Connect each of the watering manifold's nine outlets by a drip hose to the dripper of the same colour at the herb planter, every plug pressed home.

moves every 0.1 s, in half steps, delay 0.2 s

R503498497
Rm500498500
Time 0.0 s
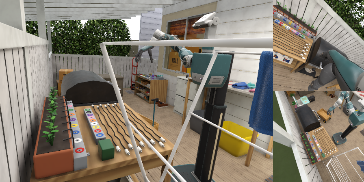C514 R518519574499600499403499475096t515488623i521606624m504606625r487607622l472604602e584476652

Ri498500500m500481499r500489501l500498501
Ri496500500m500456485r500458494l502476507
R502500499i495500500m502444462r502436467l506446496
Rm502457456r503448447l507438468
Ri498500500m502481468r502475456l504461454
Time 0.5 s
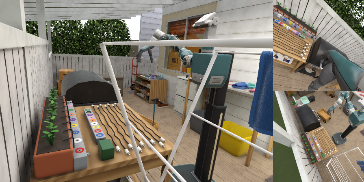C514 R518519574499600499403499475081t515488623i518606624m504562610r488564615l474579609e584476652

R503498497l502488462
Rm500499494
Rm500500495r500501495l501500494
Rl500500498
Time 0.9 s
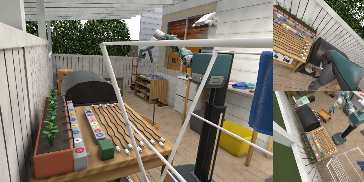C514 R518519574499600499403499475072t515488623i516605624m506543578r490539571l479539562e584476652

Re499502504
R503502497e498498507
R503502497e496494507
Re496490507
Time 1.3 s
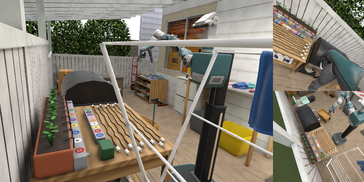C514 R518519574499600499403499475072t515488623i516605624m506544574r490540567l478539560e584475652

Re496486509
Re494484510
R504500499e492484510
Re492482510
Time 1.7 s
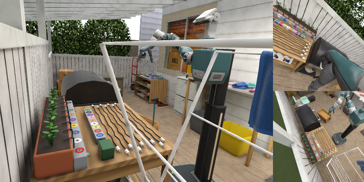C514 R518519574499600499403499475072t515488623i516605624m506544574r490540567l478539560e583471653

Re494480508
Re493480506
R503498497e493482506
Re493484506
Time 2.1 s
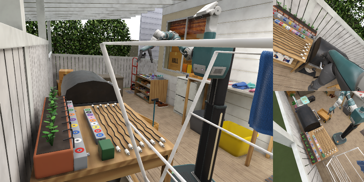C514 R518519574499600499403499475072t515488623i516605624m506544574r490540567l478539560e581465654

Re495488505
Re497492505
R503498497e499496504
Re502498506
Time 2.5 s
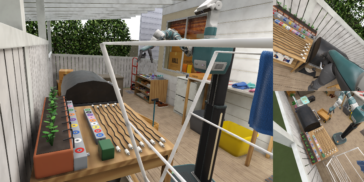C514 R518519574499600499403499475072t515488623i516605624m506544574r490540567l478539560e579461654

hold
hold
hold
hold
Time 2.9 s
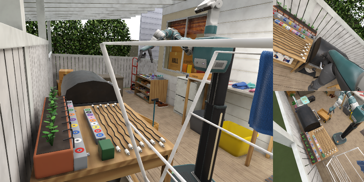C514 R518519574499600499403499475072t515488623i516605624m506544574r490540567l478539560e579460654

B501500502
B506498510
B515495523
B524492537
B532490549
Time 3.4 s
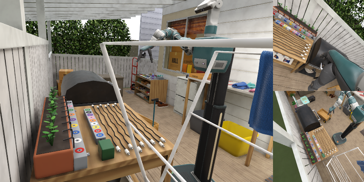C514 R516518571499600499404499473072t515488623i516605624m506544574r490540567l478539560e573460652

R493502496 B539489560
B545487568
B548487573
B550486576
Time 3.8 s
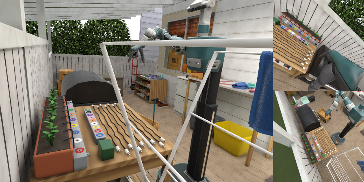C514 R496519551499600499410499457072t515488623i516605624m506544574r490540567l478539560e540460641

B550487577
B549487576
B546488571
B542488564
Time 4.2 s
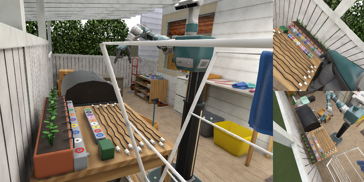C514 R475519519500600499422499438072t515488623i516605624m506544574r490540567l478539560e499459616

B536490555
B529492545
B520494532
B511496518
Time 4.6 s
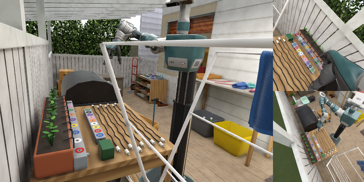C514 R465519492500600499433499425072t515488623i516605624m506544574r490540567l478539560e472460593

hold
hold
hold
hold
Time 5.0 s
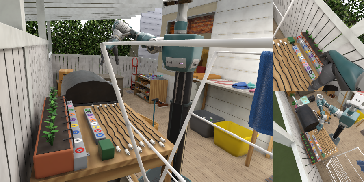C514 R465519487500600499436499423072t515488623i516605624m506544574r490540567l478539560e468460588

hold
hold
hold
hold
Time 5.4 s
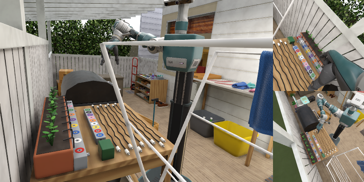C514 R464519487500600499436499423072t515488623i516605624m506544574r490540567l478539560e468459588

R504508507498510494500t500502500i500499500
R504518515499520488500t500507502i499493502
R506526521499530482500t500512501i500489501
R506530523498536478500t500514500i500485499
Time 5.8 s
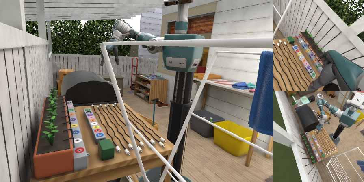C514 R465521489504600498431502428068t515490624i515603624m506544574r490540567l478539560e467462589

R506530523496540476500t500511497i500488495
R506528523496542478500t500509492i500489488
R506526521498542478500t500511485i500488484
R506526521499542480500t501510485i501490487
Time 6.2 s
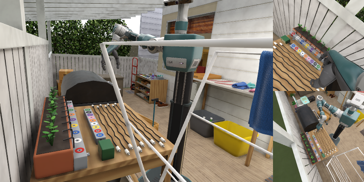C514 R466527493520598492415513450044t515506622i515585620m506544574r490540567l478539560e467469592

R505526519499542480500t501511489i501490493
R507526519497542482500t501512495i501491498
R507524519499542482500i501490500
R507524519500542484500t501510500i501495501
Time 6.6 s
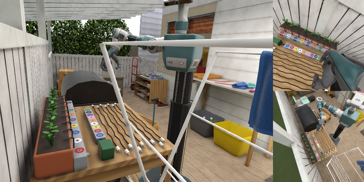C514 R467533497531594483406527478023t516520607i517572607m506544574r490540567l478539560e466476594

R505524517500544484500i501496500e498570509
R507524517500544485500t500502498i501494497m500500499r500500498l501500499e501574510
R505524517500544485500t500495500i500498500m501500500r500500499l501500500e503562505
R507522517500544485500t501500500m500500501
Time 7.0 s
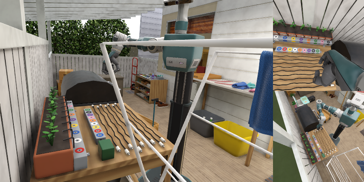C514 R467538501535589471408539507010t517529606i518565607m506543574r490540566l479539560e466488596

R507522517501544487500t501507498i501493498m500500499r500500499l500500499
R506522515503544487500t502519492i504483490m500500497r500500497l500500498
R506522515503544489500t499500500i500501500m500501500r500500501l500500501
R506522515503544489500t499495503i498508504m500500502r500500501l500500501
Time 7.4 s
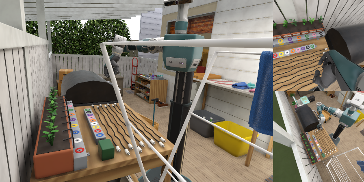C514 R468543505533586460420548536001t518534604i519556604m506543573r490540565l479539558e467496597

R507522517503546489500i498512506m500500502r500500502
R507522517504546491500i499505502
R506522515504546493500t500499500
R506522515506544492500
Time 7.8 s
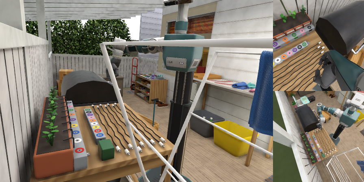C514 R468548508525584452440552561009t517530607i518564608m506543574r490540566l479539559e468501597

R506522515506546492500
R506522515506546492500e498490501
R506522515509546494500e495492497
R504522515509546496500e498514494
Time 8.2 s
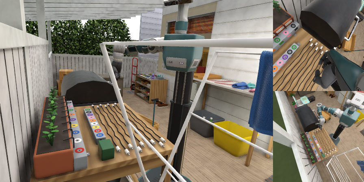C514 R468553512514585449467553578009t517530606i518565608m506543574r490540566l478539559e468500597

R505524513509544496500
R506526515512544497500e498526492
R506524515512546499500e497520488
R506524515512546499500e497514490
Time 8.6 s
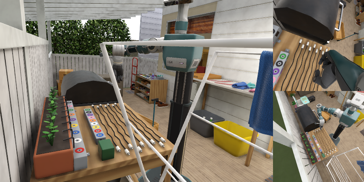C514 R468558516500588453496547588009t517530606i518565608m506543574r490540566l478539559e467505595

R504524515514544498500e496510491
R505524517516544500500e495512489
R505526517517544502500e495512487
R505528517517544502500e495508487
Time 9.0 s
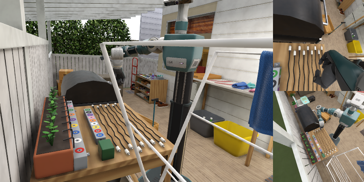C514 R468564520487592464526538589009t517530606i518565608m506543574r490540566l478539559e466509592

R505528517519542503500e494512485
R505528517521542503500e493514483
R504530515522540505500e492512479
R502530516524540506500e491510480
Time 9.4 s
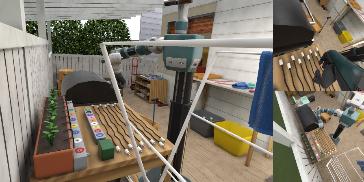C514 R468570524477596483553527581009t517530606i518565608m506543574r490540566l478539559e465513589

R502530516524538506500e491508480
R502534516526538506500e490510476
R502536514529538507500e489512472
R501540512528536505500e490514470
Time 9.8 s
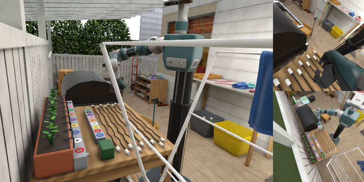C514 R468577528472596508573516566009t517530606i518565608m506543574r490540566l478539559e463515584

R499550511525532502500e494520470
R498562509522528496500e496522468
R497562505517524493500e496522470
R497548503513518495500e498520476
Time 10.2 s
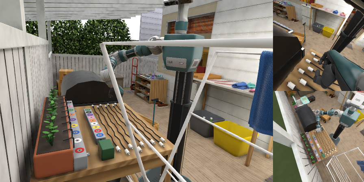C514 R467588532476591533587505549009t517530606i518565608m506543574r490540566l478539559e461520577

R500528500
R502508499502502499500
hold
hold
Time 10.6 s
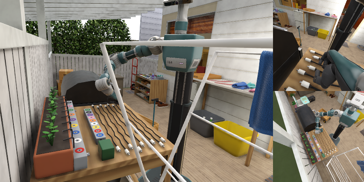C514 R466595532482590540591500542009t517530606i518565608m506543574r490540566l478539559e461523573

hold
hold
R504498501
hold
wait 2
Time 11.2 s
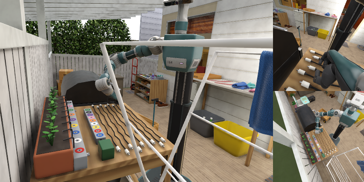C514 R466594532482590540591500542009t517530606i518565608m506543574r490540566l478539559e461523573

R500510506
R495522514
R493534520
R493540520501498502500
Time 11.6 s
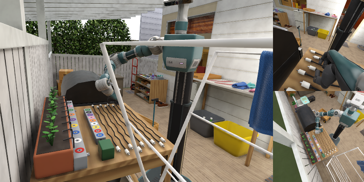C514 R466597533482590540591500542009t517530606i518565608m506543574r490540566l478539559e462523573

R498536515
R500526506
R502514501
hold
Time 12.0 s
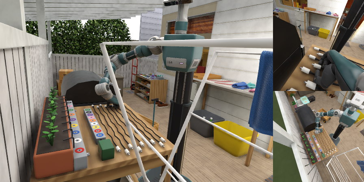C514 R464603536481589540591500542009t518530606i518565608m506543574r490540566l478539559e462525573

Rt500499501
hold
hold
Rt499499502
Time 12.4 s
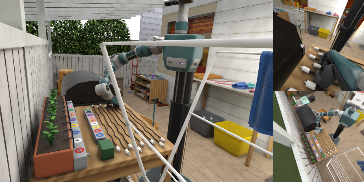C514 R464603536481590540590500543009t518530606i518565607m506543574r490540566l478539559e462525573

hold
R502506501506506498500
R502502501510512499500
R502492499512514499500i499500501
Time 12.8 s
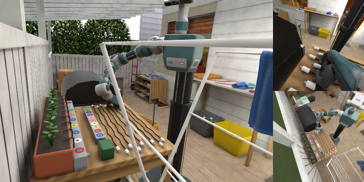C514 R464603536482589542591499541009t518530606i518565607m506543574r490540566l478539559e462525573

R502480499510512497500
R505464497500502500500
R510456489493490504500
R513464480488486503500t500500499i500500499
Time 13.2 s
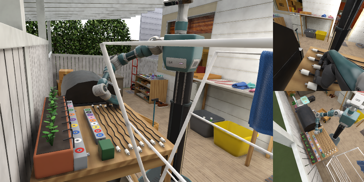C514 R464600536485587547593497536010t517529607i517565608m506543574r490540566l478539559e462525572

R514480474490490501500
R509490481494496500500
hold
hold
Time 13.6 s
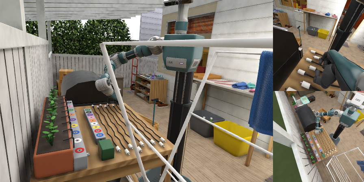C514 R466594531481590540591500542010t517529607i518565608m506543574r490540566l478539559e461523573

hold
hold
R500510506
R496522516502498499500
R493534522502498501500
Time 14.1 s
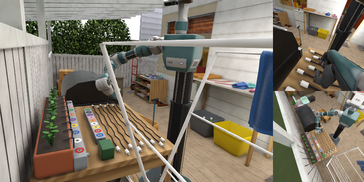C514 R466595532481590539591500542010t517529606i518565608m506543574r490540566l478539559e461523573

R493540520502498501500
R497538513
R502528506502500501500
R502514501
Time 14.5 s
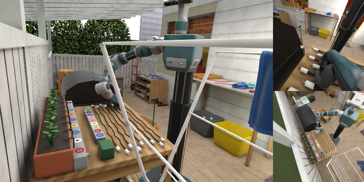C514 R464603536481589541590500543010t517529606i518565608m506543574r490540566l478539559e462525573

R503510503500500500500
Ri500500501
hold
Rt499500501
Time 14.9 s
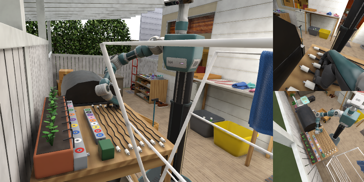C514 R464603536480589541590500544010t518529606i518565607m506543574r490540566l478539559e462526573

Ri500495501
hold
Ri500495500
Rt499503499i500497498
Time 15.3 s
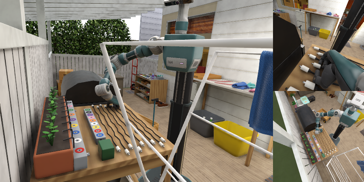C514 R465603536481589541590499543009t518529606i518563608m506543574r490540566l478539559e462526573

Rt500509497i501492496m500500498r500500497l500500498
Rt501514494i503488493m500500497l501500497
R501510502t501514495i503488494m500500497
Rm500500497r500500497l501501497
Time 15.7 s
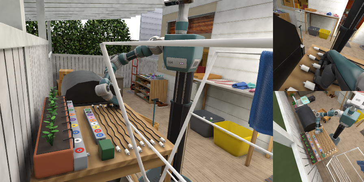C514 R465604536481589541590499543002t519534604i519559605m507543572r490540564l478539558e462526573

Ri501490496m500500497
Rt500511495m500500497r500500497l501500498
Ri501488495m500500497r500500497l500500498
Rt500511495i501488495m500500497l500500498
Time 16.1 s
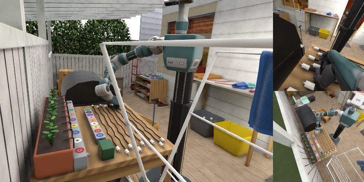C514 R465604536481589541590499543001t519536604i520559606m506543569r490540562l479540555e463526573

R501506502m500500497r500501497l500500498
R501500502i500487494m500500497r500501497l500501498
R502494501
R502484499
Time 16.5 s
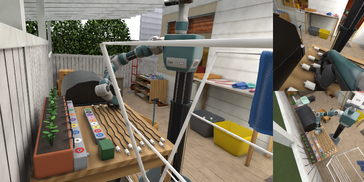C514 R464603536481589541590499543000t518536605i520559607m507544565r490541558l478540553e462526573

R502478499t501512494i500487493m500501499r500501499l500501499
Rt501511495i499489494
R504492501t501507497i499492496m500501499r500501499
Rt501505497i499494497m500501499r500501499
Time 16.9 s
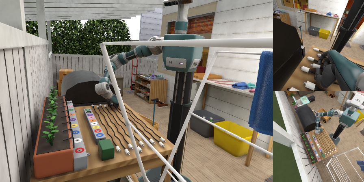C514 R464601536480589541590500543001t517536606i520559608m507544563r490542557l478542551e462524574

hold
R502496499r500501499
R502474499495494503500
R502452499487490505500
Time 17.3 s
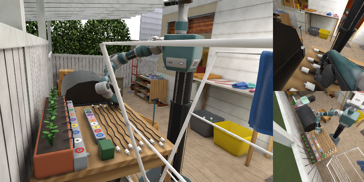C514 R464600536480589541590500543002t518535606i518558607m506545562r490543556l478542551e462524574

R502442501476494504500
R502442499470500504500
R498448494466506505500t500507497i501493497
R493454487466512503500t500506498i501494498
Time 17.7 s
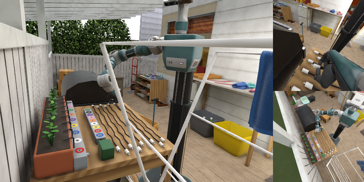C514 R464589535476593527588510546002t518535606i518558607m506545562r490543556l478542551e462514582

R489462482466516503500
R489466480468516504500i501494497
R489470480468518504500
R486472479470520504500
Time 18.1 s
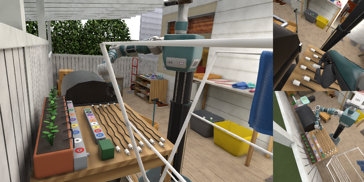C514 R462581531475597506592522533002t517535606i518558608m506545562r490543556l478542551e464502591

R486474479469520502500t501507497
R486476477469520502500t501506497
R486478479470520504500t501507497
R486480479470522504500t501506497
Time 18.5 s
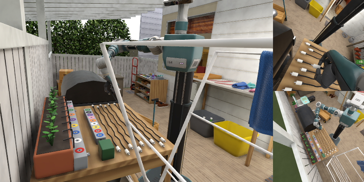C514 R458576526472595488595529514002t517535606i518558608m506545562r490543556l478542551e467492597

R486480479470522504500t501508496i501493496
R484480477470522504500t501506497i501494497
R484482477472522503500
R486482477472522503500t501507497
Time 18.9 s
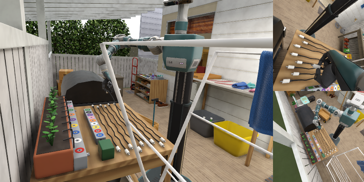C514 R454571521467590473594532492002t517535606i518558608m506545562r490543556l478542551e471483601

R485482475472524503500t501506497
R486484477472524503500
R485484475472524503500
R485484475474524503500
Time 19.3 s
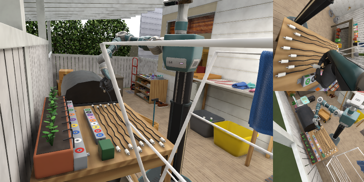C514 R450567515459583462590530469002t517535606i518558608m506545562r490543556l478542551e474478603

R483484475474524503500
R483484475474526505500
R483486475474526505500
R483488474474526505500
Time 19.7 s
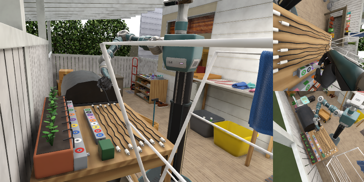C514 R445564510450574455582524448002t517535606i518558608m506545562r490543556l478542551e476477605

R480486472476528504500
R480486472476528504500
R480488472478528504500
R478490471478530504500
